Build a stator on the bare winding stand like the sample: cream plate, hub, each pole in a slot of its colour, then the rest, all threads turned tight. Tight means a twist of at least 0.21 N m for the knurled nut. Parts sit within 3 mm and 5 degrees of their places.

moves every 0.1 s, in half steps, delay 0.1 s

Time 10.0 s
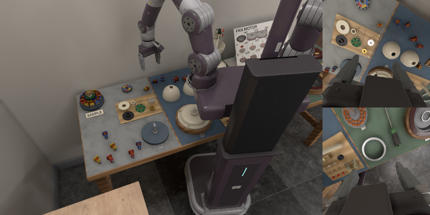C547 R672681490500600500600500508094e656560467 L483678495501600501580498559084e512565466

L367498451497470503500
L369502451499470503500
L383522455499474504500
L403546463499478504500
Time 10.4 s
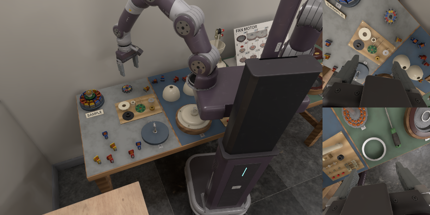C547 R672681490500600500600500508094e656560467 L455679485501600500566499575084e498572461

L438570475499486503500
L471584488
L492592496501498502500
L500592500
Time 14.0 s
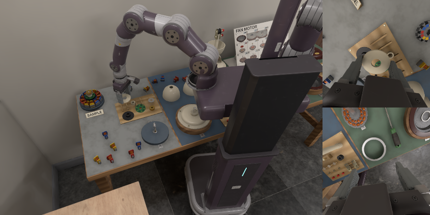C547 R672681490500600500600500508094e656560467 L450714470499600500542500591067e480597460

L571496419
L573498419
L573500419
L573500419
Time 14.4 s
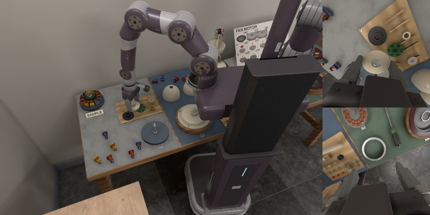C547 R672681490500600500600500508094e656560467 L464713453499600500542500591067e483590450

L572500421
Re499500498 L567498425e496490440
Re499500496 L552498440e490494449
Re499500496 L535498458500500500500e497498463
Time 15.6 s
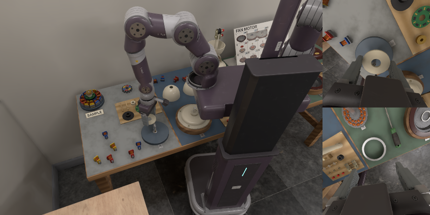C547 R672681490500600501600500508094e655560466 L485714430499600500542500591067e484587431

L528528483
L511548495
L500558500
L501560502
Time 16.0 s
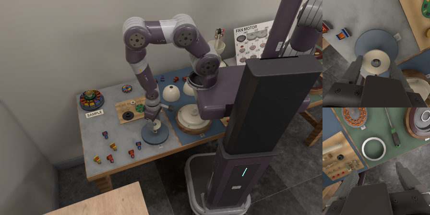C547 R672681490500600501600500508094e655560466 L490721427500600500542500591067e482593426

L501556502
L502550499
L502538499
L501526502
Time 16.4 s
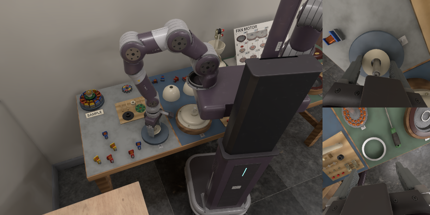C547 R672681490500600501600500508094e655560466 L491733427500600500542500591067e478606425

L499512503
L500504500
L500502500
hold
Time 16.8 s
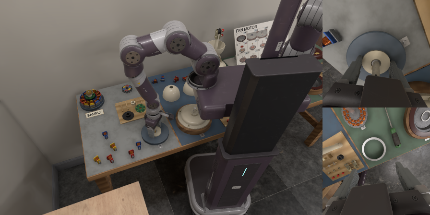C547 R672681490500600501600500508094e655560466 L490735427499600500542500591067e477609425

L500502500500500500513
hold
hold
hold
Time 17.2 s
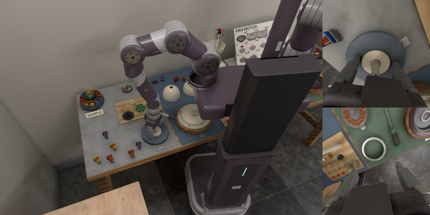C547 R672681490500600501600500508094e655560466 L490735427499600500542500591079e477610425

L500498500
L500480500
L500454500
L500426500
L499412504
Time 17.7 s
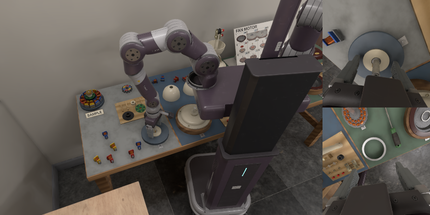C547 R672681490500600501600500508094e655560466 L490731427499600500542500591080e478605425

L484428534500498500500
L465454570500494500500
L449480598500492500500
L439494613500492500500
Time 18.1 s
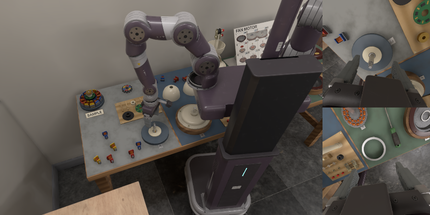C547 R672681490500600501600500508094e655560466 L487716434499600500540501592080e483590434

L436498618502492499500
L436498618502492499500
L436498618500492500500
L435498621500492500500
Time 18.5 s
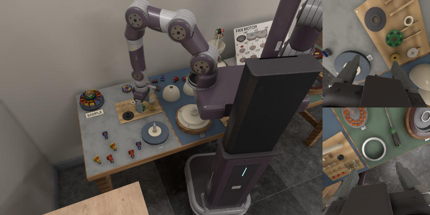C547 R672681490500600501600500508094e655560466 L474716459499600500534500594080e484590455

L436498623503492501500
L436498623503492501500
L436498623503492501500
L438500622502492499500
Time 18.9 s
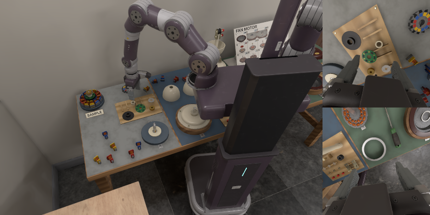C547 R672681490500600501600500508094e655560466 L460716484499600499529501596080e485595470

L439502620502492499500
L441510613503492501500
L453538590503494501500
L467564563503496501500
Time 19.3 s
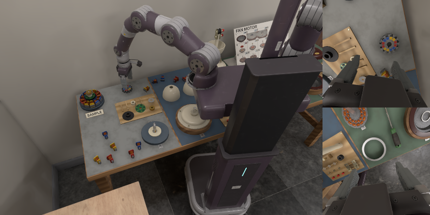C547 R672681490500600501600500508094e655560466 L447717508500600499523501597080e484608481

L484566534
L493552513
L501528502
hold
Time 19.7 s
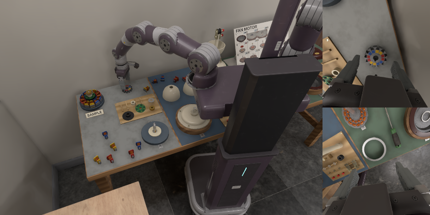C547 R672681491500600500600500508094e655560466 L443729517500600500521500598080e483626485

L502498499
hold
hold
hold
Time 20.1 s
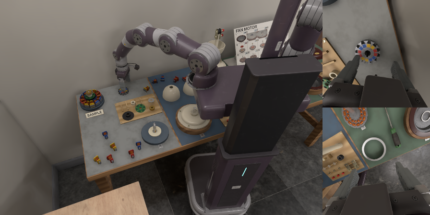C547 R672681490500600500600500508094e655560466 L443731517500600500521500598080e483627485

hold
L492498488
L482498474
L469496461
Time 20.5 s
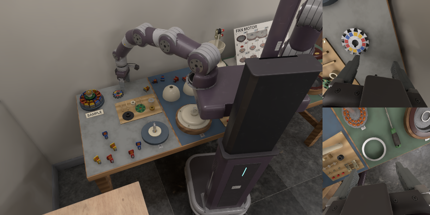C547 R672681491500600500600500508094e655560466 L442731517500600500521500598080e483627484

L464496457
L467498462
L477498472
L489496485
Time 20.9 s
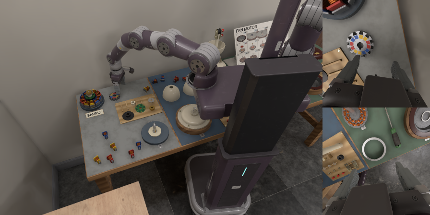C547 R672681490500600500600500508094e655560466 L435731509500600501521499598080e479628479

hold
hold
hold
hold
hold
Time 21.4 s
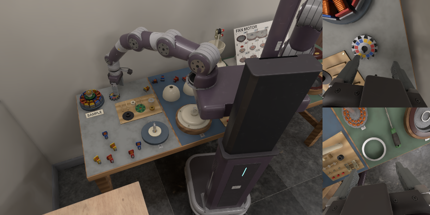C547 R672681490500600500600500508094e655560466 L433731507500600500521500598080e478629478

L503496497
L505496496
hold
L502496499
hold
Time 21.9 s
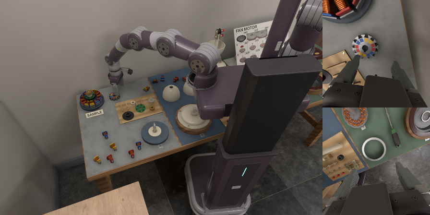C547 R672681490500600500600500508094e655560466 L434731507500600500521500598080e478628478

L499498498500496500500
L493498490500482500500
L484500482501464502500
L473502473501442502500
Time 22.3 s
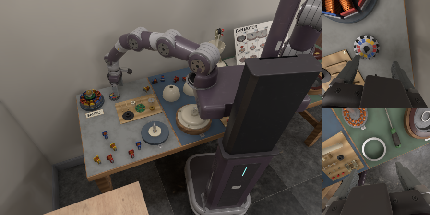C547 R672681490500600500600500508094e655560466 L432730506500600500513500599080e478628477

L468506466500430500500
L475514472500444500500
L486524483500468500500
L496528493
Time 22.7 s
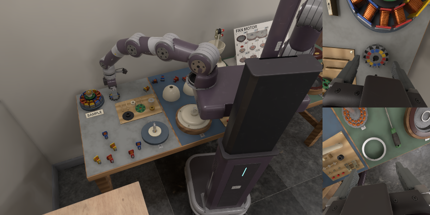C547 R672681490500600501600500508094e655560466 L426733500500600500472500596080e476633473

L501526496501496502500
L500516500
L502506499500500500480
hold
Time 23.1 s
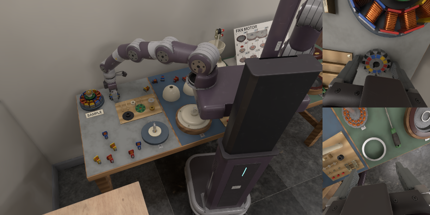C547 R672681490500600500600500508094e655560466 L426738500499600500468499595080e476640473

hold
hold
L502494499
L502474499
L501446497501500502490
